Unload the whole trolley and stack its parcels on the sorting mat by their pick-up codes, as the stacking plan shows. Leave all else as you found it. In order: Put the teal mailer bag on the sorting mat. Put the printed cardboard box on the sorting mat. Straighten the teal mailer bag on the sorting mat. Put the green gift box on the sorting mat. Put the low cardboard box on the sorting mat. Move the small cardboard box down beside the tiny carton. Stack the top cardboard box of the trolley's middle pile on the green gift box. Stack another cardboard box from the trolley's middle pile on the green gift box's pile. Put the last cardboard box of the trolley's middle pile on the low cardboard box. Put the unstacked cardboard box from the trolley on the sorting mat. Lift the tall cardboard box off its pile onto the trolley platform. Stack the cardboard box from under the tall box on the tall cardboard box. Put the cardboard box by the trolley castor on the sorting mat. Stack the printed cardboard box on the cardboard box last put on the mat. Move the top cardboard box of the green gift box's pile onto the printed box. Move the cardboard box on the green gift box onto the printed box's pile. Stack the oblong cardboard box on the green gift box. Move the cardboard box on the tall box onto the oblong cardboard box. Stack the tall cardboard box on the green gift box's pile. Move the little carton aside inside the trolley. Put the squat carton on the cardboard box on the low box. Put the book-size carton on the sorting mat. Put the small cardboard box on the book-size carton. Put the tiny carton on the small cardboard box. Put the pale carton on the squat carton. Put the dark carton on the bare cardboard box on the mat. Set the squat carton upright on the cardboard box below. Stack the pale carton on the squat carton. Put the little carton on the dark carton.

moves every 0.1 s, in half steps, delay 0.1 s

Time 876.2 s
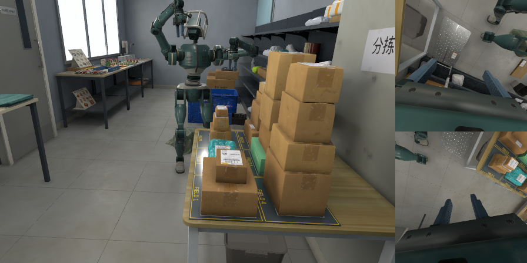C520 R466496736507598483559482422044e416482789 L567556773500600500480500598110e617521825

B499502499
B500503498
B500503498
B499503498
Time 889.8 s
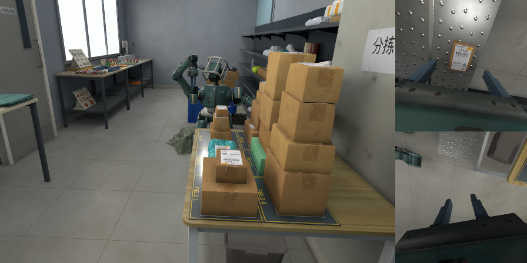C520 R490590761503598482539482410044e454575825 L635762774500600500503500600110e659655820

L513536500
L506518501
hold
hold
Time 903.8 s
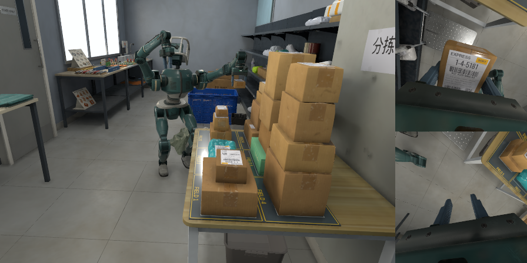C520 R446549704510598484570482431044e387535747 L573579723500600500400500491080e560557786

B544477485
B547476484
B551474483
B554471482
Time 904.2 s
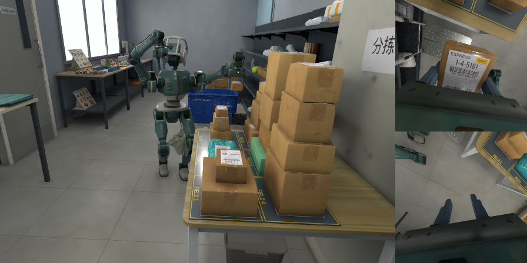C520 R435549682509598484567482428044e378535728 L563579695500600500400500495080e553557758

B557469481
B559468480
B561468480
B563467479
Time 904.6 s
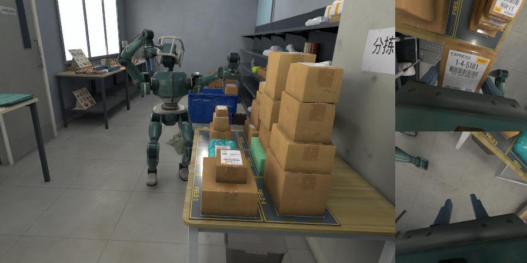C520 R423549659508598483563482424044e370535710 L551579665500600500400500501080e545557733

B564466479
B565465478
B565465478
B563466479
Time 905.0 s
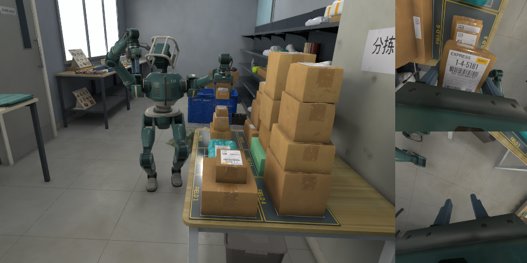C520 R403549626507598483557482420044e351535678 L531579623500600500400500508080e529557686

B562467479
B562468479
B560469480
B558469481
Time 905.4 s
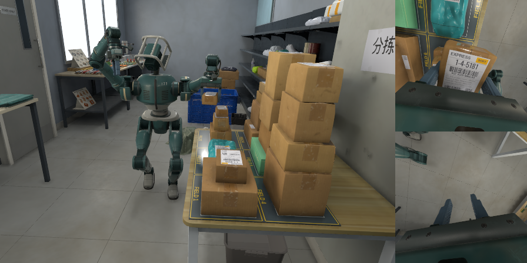C520 R383549599506598482552482416044e336535654 L511579588500600500401500514080e513557652

B556470481
B552472482
B550474483
B546476485
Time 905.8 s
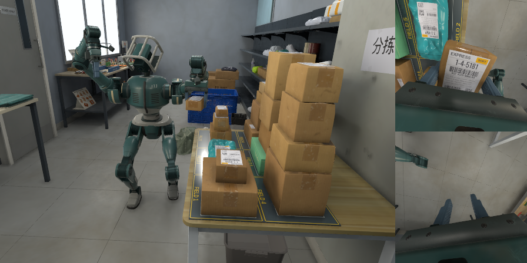C520 R365549577505598482547482414044e321535635 L492579558500600500402500520080e498557622

B542478486
B537480488
B534482489
B529485490
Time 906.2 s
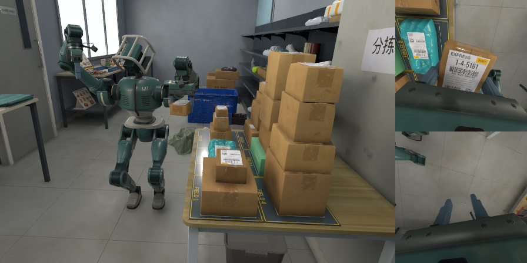C520 R350549561504598482543482412044e309535621 L477579537500600500403500524080e486557602

B523488492
B518491494
B513494496
B508496498
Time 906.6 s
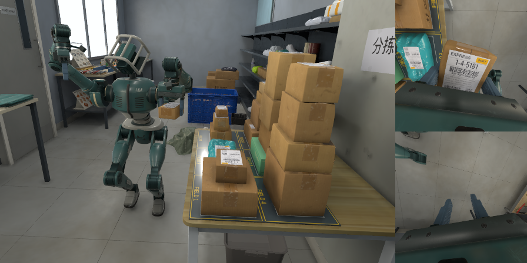C520 R342549552504598482541482411044e304535615 L468579526500600500403500526080e480557592

B504499500
B507503502
B516507506
B528510510
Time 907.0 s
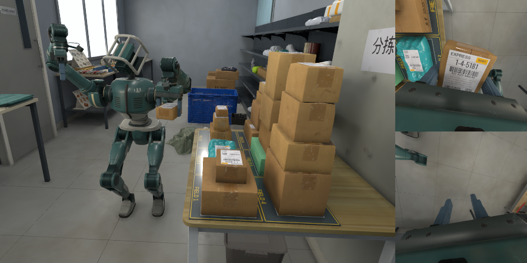C520 R342549550504598482541482411044e304535613 L468579524500600500403500526080e480557590

B538513514
B546517517
B552520520
B557522522
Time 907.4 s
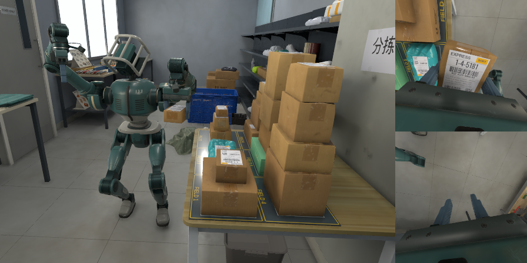C520 R354549529504598482546482413044e314535587 L481579509500600500402500521080e492557574

B560523523
B561524523
B561524523
B558522522
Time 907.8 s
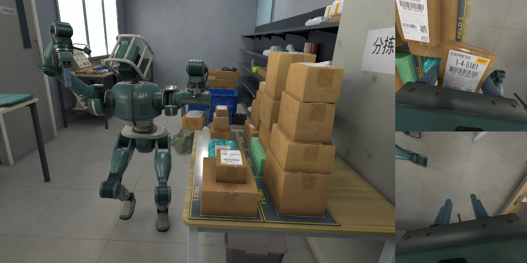C520 R374549500506598482552482416044e330535554 L502579489500600500401500514080e508557554

B554521521
B549519519
B541515515
B533512512
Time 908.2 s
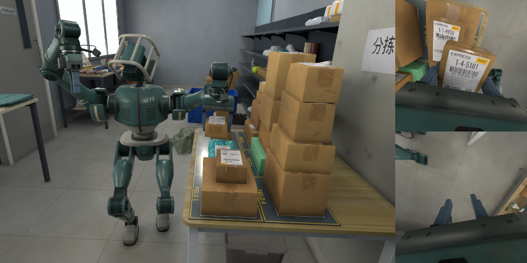C520 R392549476506598483557482420044e344535529 L521580472499600500400499508080e521557539

B523509509
B513505505
hold
hold
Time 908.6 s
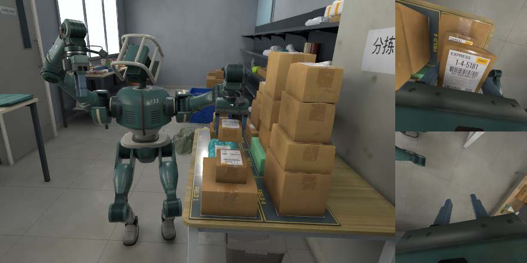C520 R399549467507598483559482421044e349535521 L528580466499600500400499506080e526557534

L499498502
hold
hold
hold
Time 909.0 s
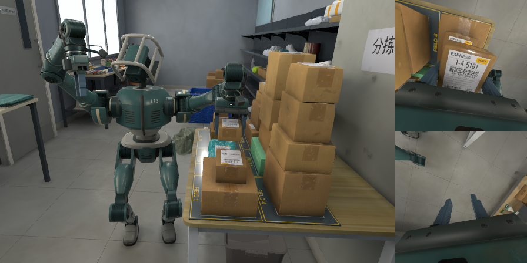C520 R399549467507598483558482421044e349535521 L527579467500600500400500506080e526557534

L501510503
L504526506
L507542508500498500500
L508554511
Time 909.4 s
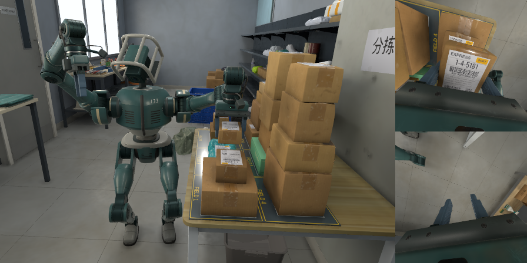C520 R399549467507598483558482421044e349535521 L528585468500600500400500506080e530560536

L508558511500498500500
L506554510
L504542506
L501534503
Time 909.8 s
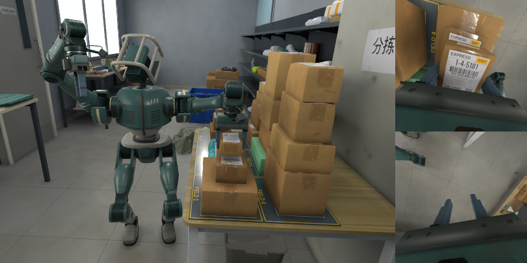C520 R399549467507598483558482421044e349535521 L529595469500600500400500505080e536566539

L500526500
L500518500
L500512500
L500508500
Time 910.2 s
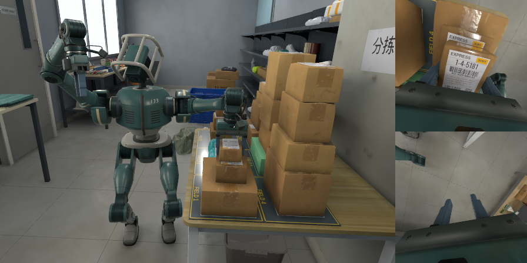C520 R399549467507598483558482421044e349535521 L530601469500600500400500505080e538569540

L500504500
hold
hold
L500500500
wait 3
L500500500500500500530
hold
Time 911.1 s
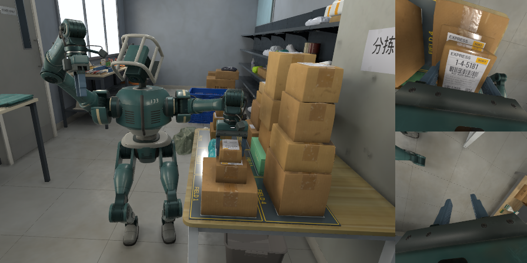C520 R399549467507598483558482421044e349535521 L530601469500600500400500505085e539570540

hold
hold
hold
hold
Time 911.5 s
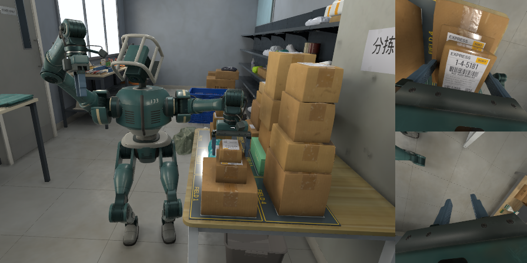C520 R399549467507598483558482421044e349535521 L530601469500600500400500505110e539570540

L500498500
L499492502
L499480502
L500466500
L500446500
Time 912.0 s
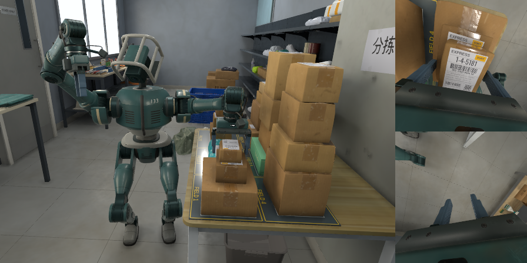C520 R399549467507598483558482421044e349535521 L530598470500600500400500505110e538569540

L500422500e469450490
L489410499e458434491
L467414500e455438492
L444432502e458446495
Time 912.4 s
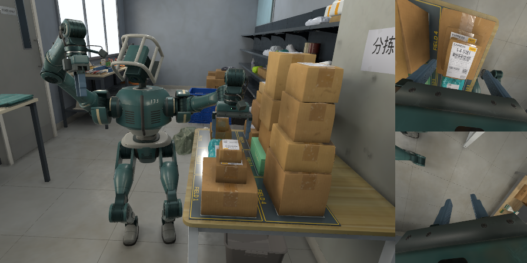C520 R399549467507598483559482421044e349535521 L526579470500600500400500505110e530556538

L423456503e467458500
L410472503e470466499
L403478502e467474495
L411480501e466478492
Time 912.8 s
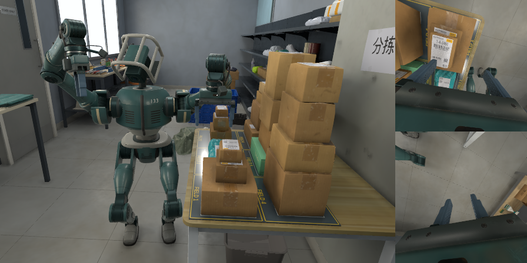C520 R399549467507598483558482421044e349535521 L510572471500600500400500505110e524549538

L437488501e475482497
L464494501e484486501
L486498502
hold
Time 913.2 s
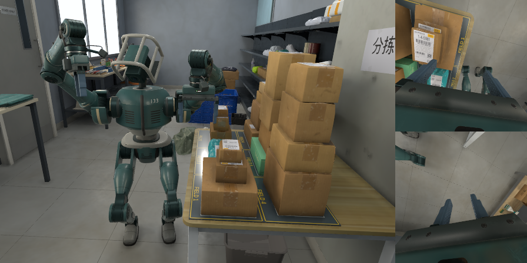C520 R399549467507598483558482421044e349535521 L498570471500600500400500504110e518545537

L500500500
hold
R500500500500500500540
R500500500500500500540
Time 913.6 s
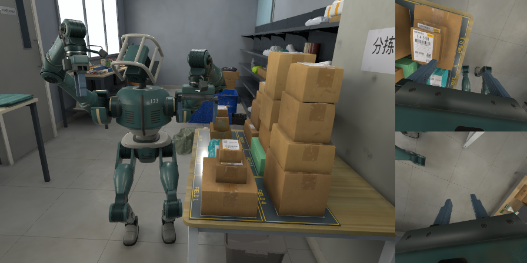C520 R399549467507598483558482421049e349535521 L498570471500600500400500505110e518545537

R500500500500500500540
R500500500500500500540
R500500500500500500540
R500500500500500500534
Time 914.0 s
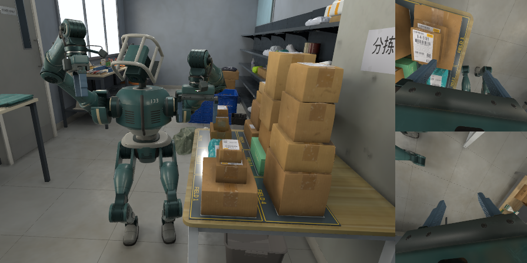C520 R399549467507598483558482421085e349535521 L498570471500600500400500505110e518545537

hold
hold
hold
hold
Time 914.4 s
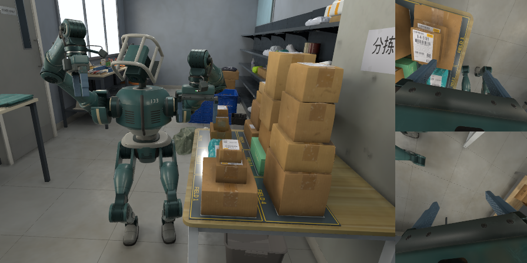C520 R399549467507598483558482421110e349535521 L498570471500600500400500505110e518545537

hold
hold
hold
hold
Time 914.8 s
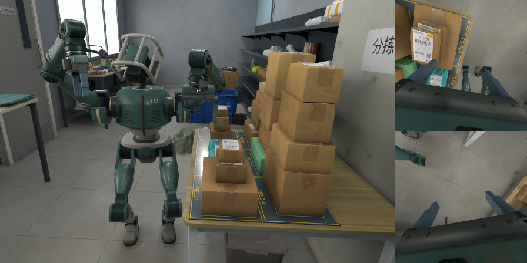C520 R399549467507598483558482421110e349535521 L498570471500600500400500505110e518545537

hold
hold
hold
hold
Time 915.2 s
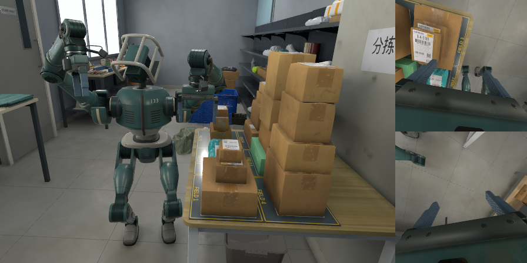C520 R399549467507598483558482421110e349535521 L498570471500600500400500505110e518545537

done
